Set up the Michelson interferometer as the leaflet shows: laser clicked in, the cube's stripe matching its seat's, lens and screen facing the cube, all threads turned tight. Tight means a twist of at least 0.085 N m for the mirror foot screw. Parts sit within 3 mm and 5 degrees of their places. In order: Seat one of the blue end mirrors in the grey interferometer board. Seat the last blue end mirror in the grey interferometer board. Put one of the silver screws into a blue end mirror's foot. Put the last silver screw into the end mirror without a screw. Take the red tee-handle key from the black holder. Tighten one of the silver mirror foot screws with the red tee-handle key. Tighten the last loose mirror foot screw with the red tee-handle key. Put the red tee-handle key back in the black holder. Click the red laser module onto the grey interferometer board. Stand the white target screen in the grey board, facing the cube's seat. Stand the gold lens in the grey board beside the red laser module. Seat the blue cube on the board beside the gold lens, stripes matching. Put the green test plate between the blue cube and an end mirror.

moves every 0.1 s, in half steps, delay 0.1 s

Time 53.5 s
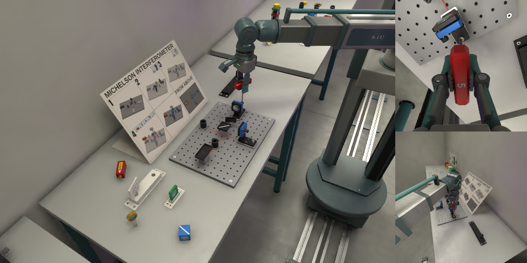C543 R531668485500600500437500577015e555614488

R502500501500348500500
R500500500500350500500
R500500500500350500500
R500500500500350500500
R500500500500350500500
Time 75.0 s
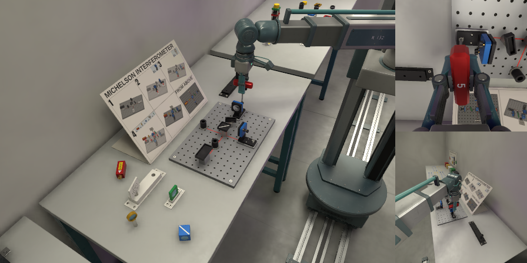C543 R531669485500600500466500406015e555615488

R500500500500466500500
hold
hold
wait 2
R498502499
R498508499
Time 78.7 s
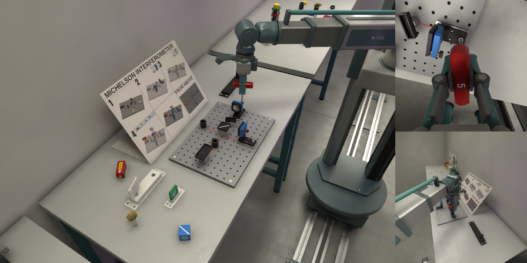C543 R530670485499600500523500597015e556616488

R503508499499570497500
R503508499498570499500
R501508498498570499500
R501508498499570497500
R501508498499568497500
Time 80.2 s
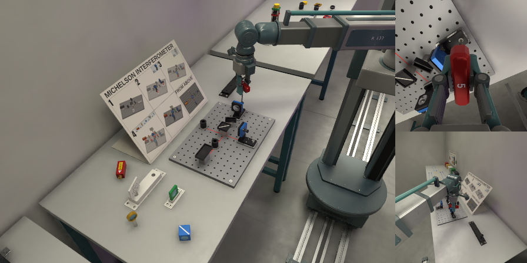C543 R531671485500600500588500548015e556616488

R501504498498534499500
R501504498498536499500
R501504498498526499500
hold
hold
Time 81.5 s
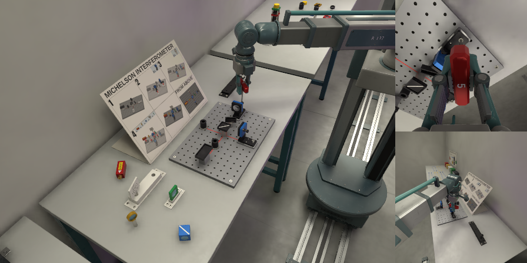C543 R531670485500600500595500531015e555615488

R501412496500490500500
R501402496500482500500
R500406486500460500500
R504416476500436500500
R505436467500414500500
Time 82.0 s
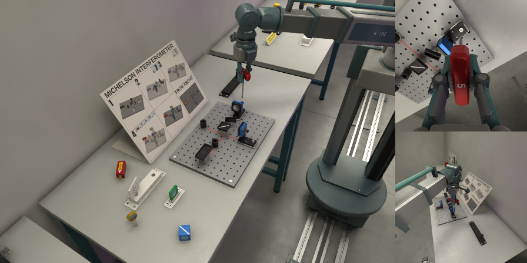C543 R531654484500600500591500542015e555602487

R505458465500402500500
R504478462500394500500
R504492459500388500500
R505498457500386500500
R504502459500384500500
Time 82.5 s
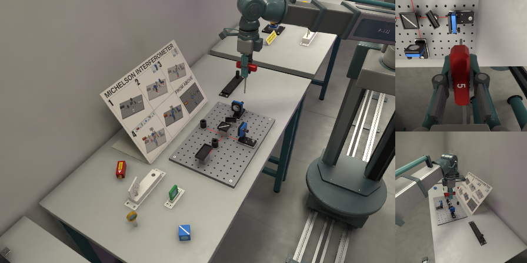C543 R532645477500600500541500591015e556594481

R505502457500384500500
R505502457500384500500
R506502458500384500500
R506502458500384500500
R505502460500384500500
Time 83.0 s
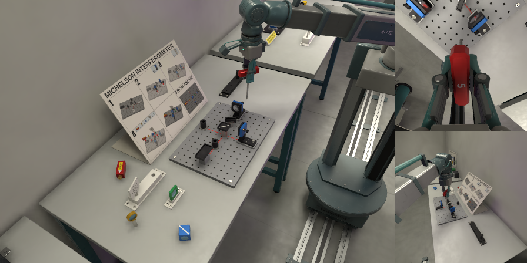C543 R533645468500600500458500591015e556595473

R505502457500384500500
R505502457500384500500
R505502457500384500500
R505502457500384500500
R505502457500384500500
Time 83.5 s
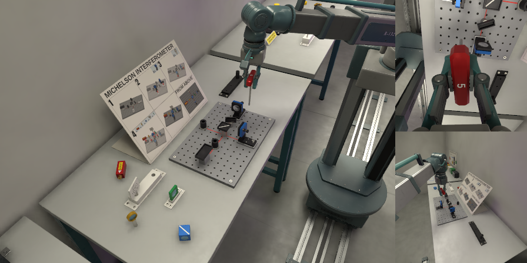C543 R534646458500600500402500520015e557595464

R505502457500384500500
R505502457500382500500
R506502458500382500500
R506502458500384500500
R506504458500384500500
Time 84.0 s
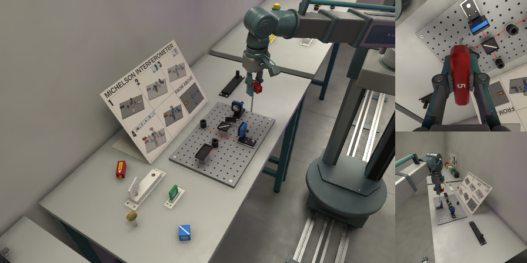C543 R535647449500600500421500438015e558596456

R504508459500386500500
R504520459498388499500
R504534462498394499500
R505562467498410499500
R503586473499428502500
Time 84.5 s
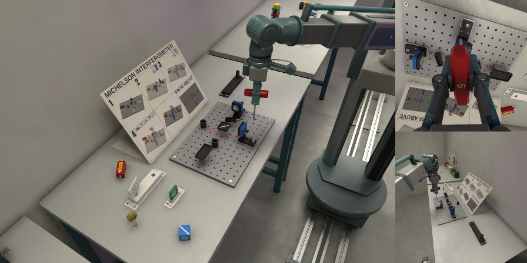C543 R536650441500600500484500401015e558598450

R502594482499454502500
R501586491500476500500
R501556498
R500528500500498500500
hold
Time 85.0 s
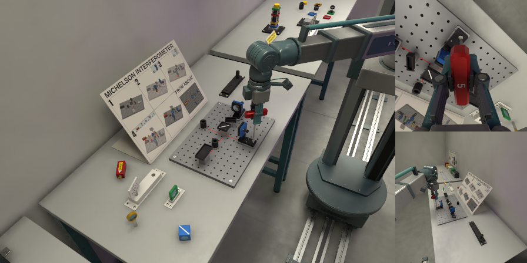C543 R536667437500600500518500402015e559613447

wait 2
R499500502
R499504502
R499508502
R500512500500508500500
R500510500500548500500
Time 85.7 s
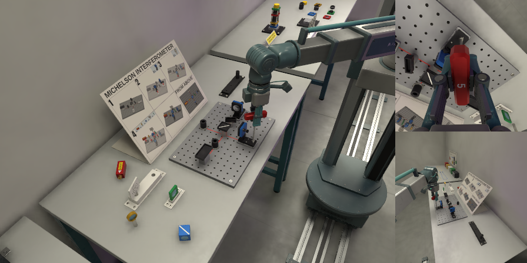C543 R536669437500600500518500402015e559615447

R500508500500596500500
R500508500500634500500
R500508500500648500500
R500508500501652498500
R499508502501654498500
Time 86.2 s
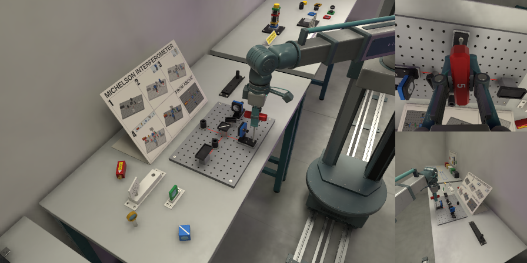C543 R536669437499600500455499411015e559615447

R499508502501654498500
R500508500501654498500
R502508501501654498500
R502508501501654498500
R502508501501654498500
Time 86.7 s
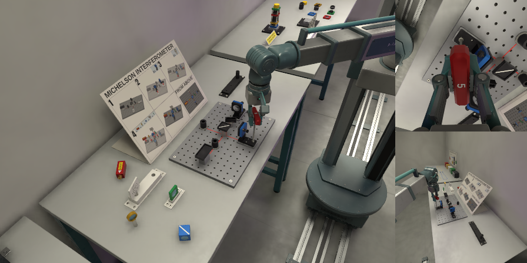C543 R536669437500600500400500502015e559615447

R502508501501654498500
R502508501501654498500
R502508501501654498500
R500508500499654497500
R500508500499654497500
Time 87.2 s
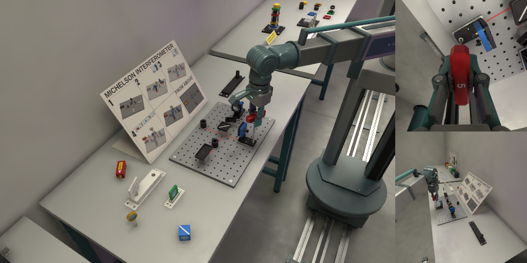C543 R536669437499600500469500595015e559615447

R500508500499654497500
R501508498501654498500
R501508498500654500500
R501508498500654500500
R500508500498654499500
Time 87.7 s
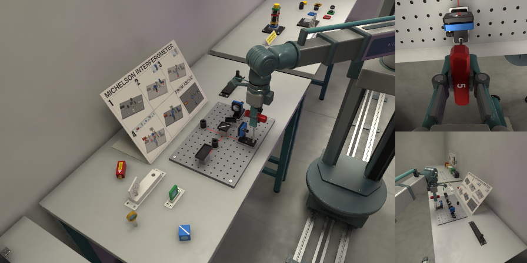C543 R536669437500600500564500577015e559615447

R500508500498654499500
R500508500498652499500
R500508500500652500500
R500508500500654500500
R500506500500646500500
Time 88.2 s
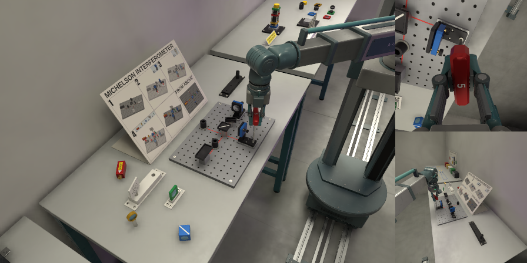C543 R536669437500600500597500476015e559615447

R500500500500604500500
R498494499
R500490500500514500500
R500490500500488500500
R500494500500442500500
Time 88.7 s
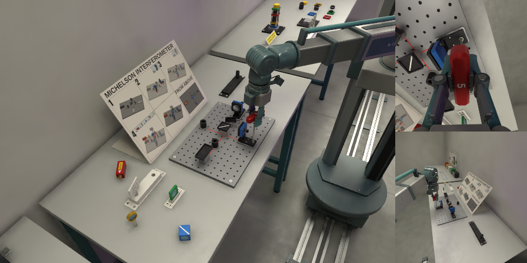C543 R536668437500600500562500421015e559614447

R500500500500398500500
R500502500500366500500
R500502500500354500500
R500500500500350500500
R500500500500350500500
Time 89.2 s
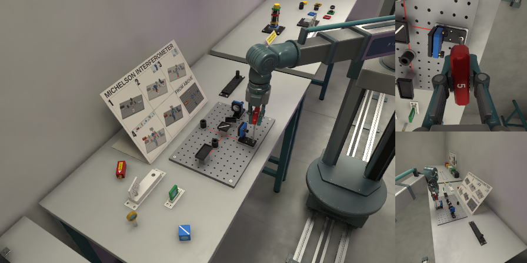C543 R536668437500600500598500479015e559614447

R500500500500350500500
R500500500500350500500
R500500500500348500500
R500500500500348500500
R500500500500348500500
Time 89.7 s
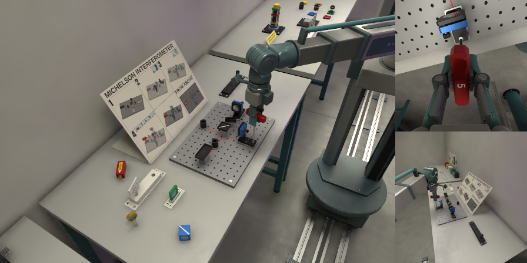C543 R536668437500600500563500578015e559614447

R500500500500350500500
R500500500500350500500
R500500500500350500500
R502500501500350500500
R500500500502348501500
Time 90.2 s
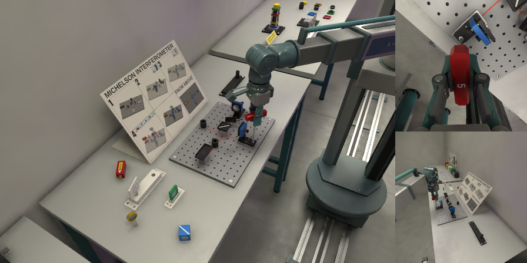C543 R536668437500600500458500591015e559614447

R500500500502348501500
R500500500500348500500
R500500500500350500500
R500500500500350500500
R500500500500350500500
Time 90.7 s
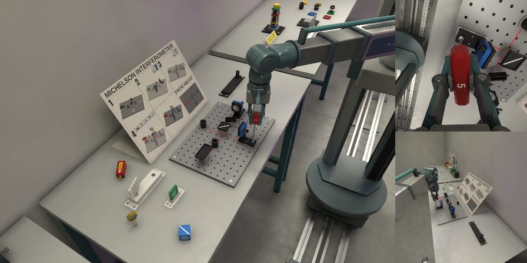C543 R536668437500600500400500491015e559614447

R500500500500350500500
R500500500500348500500
R500498500500348500500
R500498500500348500500
R500498500500358500500
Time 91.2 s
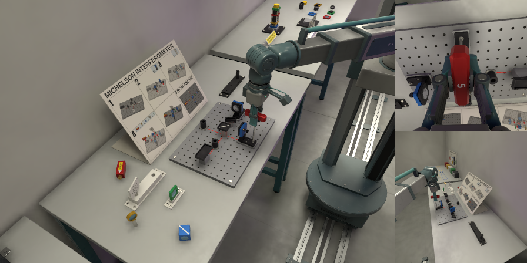C543 R536668437500600500454500411015e559614447

R500500500500398500500
hold
hold
hold
hold
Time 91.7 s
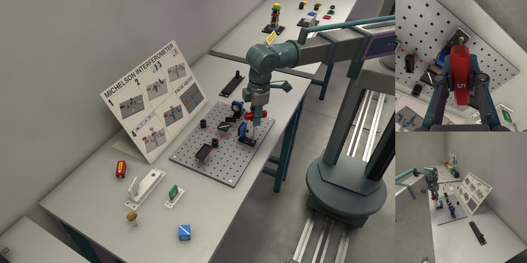C543 R536668437500600500518500402015e559614447

R500502500
R500504500
R500508500
R500512500500508500500
R500510500500548500500
R500506500500596500500
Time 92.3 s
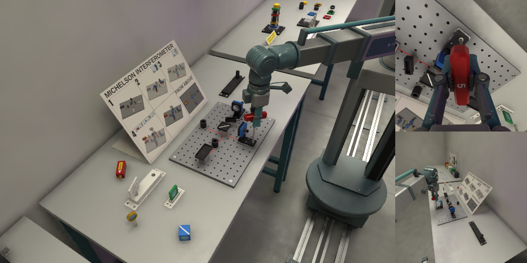C543 R536669437500600500516500401015e559615447

R498506499500634500500
R500506500500648500500
R500506500500652500500
R500506500500654500500
R499506502500654500500
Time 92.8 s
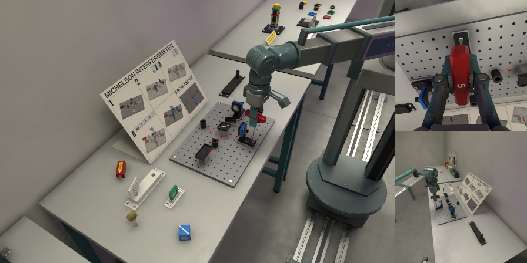C543 R536669437500600500428499430015e559615447

R499506502501654498500
R499506502501654498500
R500506500501654498500
R500506500501654498500
R502506501501654498500
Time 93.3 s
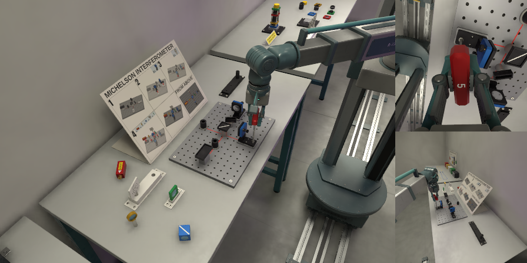C543 R536669437500600500406500535015e559615447

R502506501501654498500
R502506501500654500500
R502506501501654498500
R502506501501654498500
R500506500501654498500
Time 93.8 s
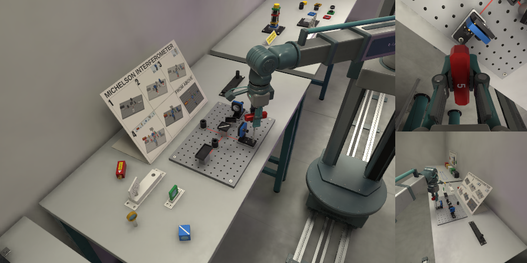C543 R536669437500600500491500600015e559615447

R502506501501654498500
R502506501500654500500
R502506501498654499500
R501506498498652499500
R501506498498652499500
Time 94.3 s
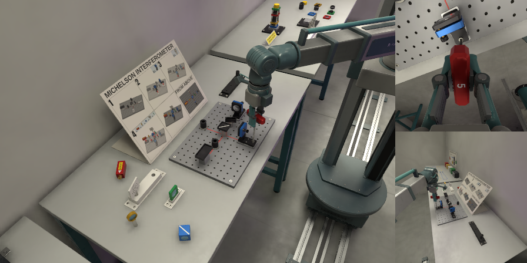C543 R536669437499600500586501551015e559615447

R501506498501654498500
R501506498500654500500
R500506500498654499500
R500506500498646499500
R498500499498604499500
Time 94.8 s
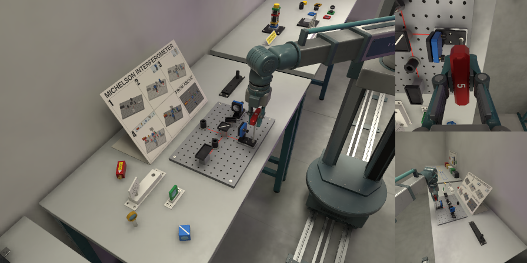C543 R536669437499600500584500446015e559615447

R498492499
R501490498500514500500
R500490500500486500500
R502496501500442500500
R500500500500398500500
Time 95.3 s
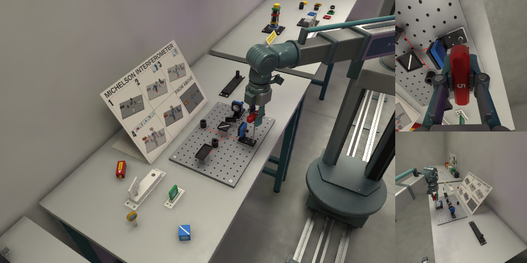C543 R536668437500600500569500428015e559614447

R500502500500366500500
R500500500500354500500
R500500500500350500500
R500500500500350500500
R500500500500350500500
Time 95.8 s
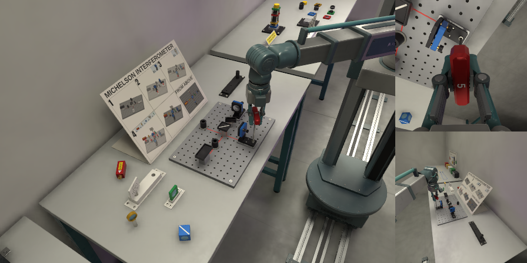C543 R536668437500600500599500512015e559614447

R500500500500350500500
R500500500500350500500
R500500500500348500500
R500500500500348500500
R500500500500348500500
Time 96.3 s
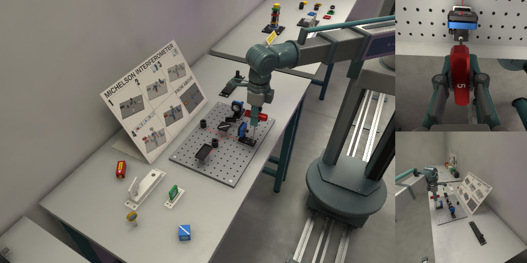C543 R536668437500600500533500594015e559614447

R500500500500350500500
R499500502500350500500
R499500502500350500500
R500500500500350500500
R500500500500348500500
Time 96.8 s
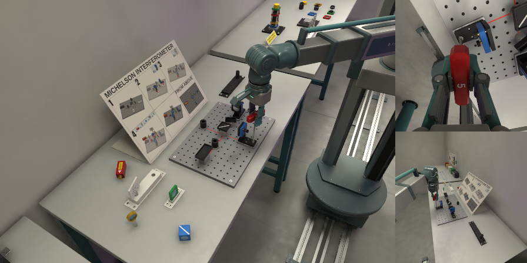C543 R536668437500600500431500572015e559614447

R500500500500348500500
R500500500500348500500
R500500500500350500500
R500498500500350500500
R500498500500350500500
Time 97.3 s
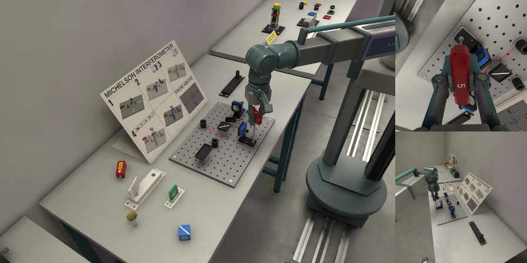C543 R536668437500600500405500470015e559614447

R500498500500350500500
R500500500500348500500
R501500498500348500500
R501500498500356500500
R500500500500398500500
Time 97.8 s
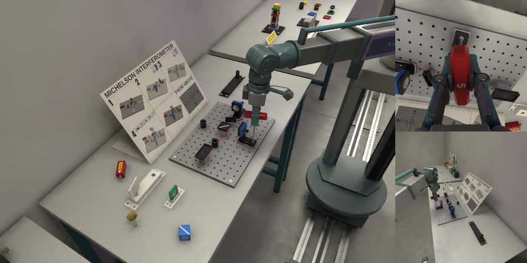C543 R536668437500600500495500400015e559614447

hold
hold
R500500500
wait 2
R500502500
R501504498
R501508498500498500500
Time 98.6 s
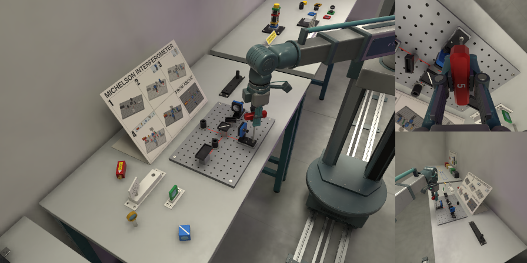C543 R536668437500600500518500402015e559614447

R501512498500506500500
R500510500500548500500
R500506500498598499500
R500506500498634499500
R500506500500648500500
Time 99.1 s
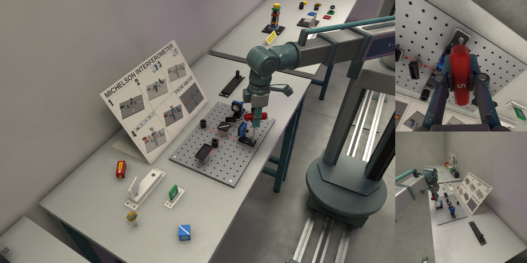C543 R536670437500600500496500400015e559615447

R500502500500652500500
R500502500500652500500
R500502500500652500500
R500502500500652500500
R500502500500652500500
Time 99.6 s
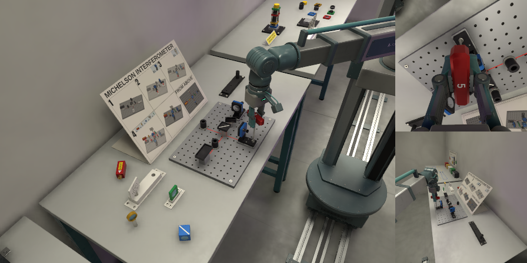C543 R536670437500600500409500459015e559615447

R499502502498652499500
R499502502498652499500
R500502500498654499500
R500502500501654498500
R502502501501652498500
